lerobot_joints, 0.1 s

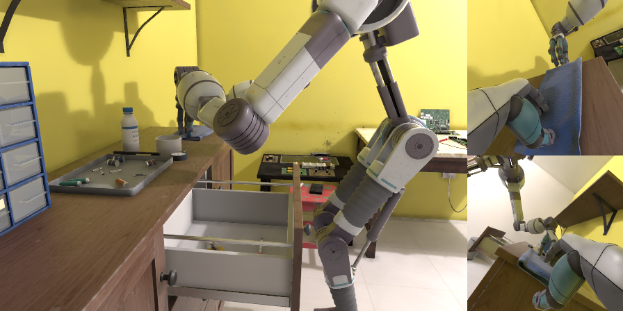R joints 47 53 -34 67 144 -86 -106, 614 -380 230, 2 71 -70, 4 70 71, 74, tips 21 11 153, 30 105 155, 6 105 154. L joints 60 19 -54 102 43 -69 -1, 647 -130 249, 2 -2 -100, -50 86 -3, 44, tips 22 -26 153, 30 -90 154, 6 -90 155. Torso joints 482. Camera 233 1221 520, 16 -95 -26, -99 -16 -1
{"right_j1.pos": 46.7, "right_j2.pos": 53.4, "right_j3.pos": -34.4, "right_j4.pos": 66.5, "right_j5.pos": 143.7, "right_j6.pos": -86.2, "right_j7.pos": -105.8, "right_grip.pos": 62, "right_thumb_x.pos": 21.1, "right_thumb_y.pos": 10.6, "right_thumb_z.pos": 152.9, "right_index_x.pos": 29.9, "right_index_y.pos": 104.7, "right_index_z.pos": 154.9, "right_middle_x.pos": 5.6, "right_middle_y.pos": 105.1, "right_middle_z.pos": 154.4, "left_j1.pos": 60.4, "left_j2.pos": 18.9, "left_j3.pos": -53.9, "left_j4.pos": 101.7, "left_j5.pos": 43.1, "left_j6.pos": -68.9, "left_j7.pos": -1.4, "left_grip.pos": 37, "left_thumb_x.pos": 21.5, "left_thumb_y.pos": -25.8, "left_thumb_z.pos": 153.3, "left_index_x.pos": 29.8, "left_index_y.pos": -90.4, "left_index_z.pos": 154.5, "left_middle_x.pos": 5.8, "left_middle_y.pos": -90.3, "left_middle_z.pos": 155.1, "t1.pos": 482.0}

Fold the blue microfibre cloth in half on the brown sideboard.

{"right_j1.pos": 46.6, "right_j2.pos": 52.6, "right_j3.pos": -34.1, "right_j4.pos": 65.8, "right_j5.pos": 144.4, "right_j6.pos": -86.8, "right_j7.pos": -106.1, "right_grip.pos": 56, "right_thumb_x.pos": 21.1, "right_thumb_y.pos": 16.6, "right_thumb_z.pos": 152.9, "right_index_x.pos": 29.9, "right_index_y.pos": 101.8, "right_index_z.pos": 154.9, "right_middle_x.pos": 5.6, "right_middle_y.pos": 101.1, "right_middle_z.pos": 154.4, "left_j1.pos": 60.8, "left_j2.pos": 19.1, "left_j3.pos": -53.6, "left_j4.pos": 102.4, "left_j5.pos": 43.4, "left_j6.pos": -69.7, "left_j7.pos": -1.1, "left_grip.pos": 39, "left_thumb_x.pos": 20.9, "left_thumb_y.pos": -24.0, "left_thumb_z.pos": 153.4, "left_index_x.pos": 29.9, "left_index_y.pos": -91.0, "left_index_z.pos": 154.3, "left_middle_x.pos": 5.5, "left_middle_y.pos": -90.5, "left_middle_z.pos": 154.7, "t1.pos": 481.9}
